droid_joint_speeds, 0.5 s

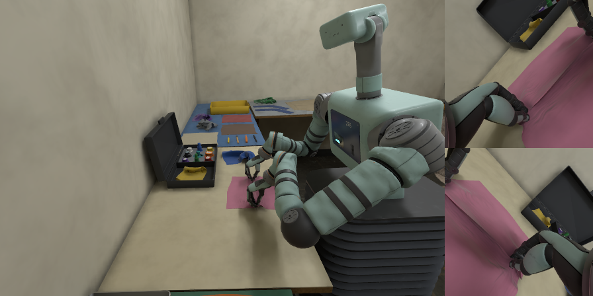R joints 6 34 -16 139 44 -108 74, 386 -228 12, 0 1 -100, 100 -6 0, 0, tips 13 34 104, 18 43 105, 4 42 105. L joints 62 21 -73 115 62 -128 136, 396 -35 13, 0 0 -100, -100 5 0, 0, tips 13 -32 105, 18 -42 106, 3 -41 106. Torso joints 186. Base. Camera 493 706 548, 2 -93 -38, -100 -1 -4

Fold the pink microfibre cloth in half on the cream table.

[0.05, -0.03, 0.04, 0.05, 0.11, -0.16, 0.05, 1.00, 0.000, 0.000, 0.000, 0.000, 0.000, 0.000, 0.000, 0.000, 0.000, 0.01, 0.00, 0.06, 0.05, 0.09, -0.10, 0.03, 1.00, 0.000, 0.000, 0.000, 0.000, 0.000, 0.000, 0.000, 0.000, 0.000, 0.000, 0.000, 0.000, 0.000]
